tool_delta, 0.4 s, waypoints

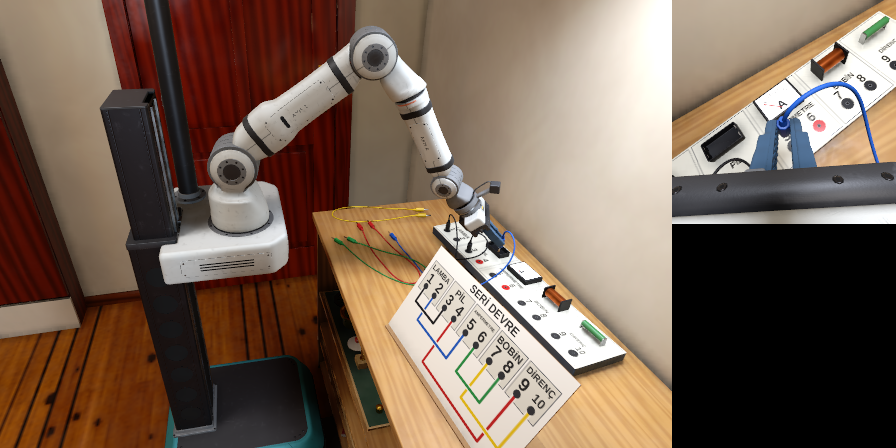R 444 670 1018, 70 71 -11, -24 8 -97, 12. Base. Camera 817, 1 53 85, 100 -2 0

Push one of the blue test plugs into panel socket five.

R458506540497500490488 B500500500
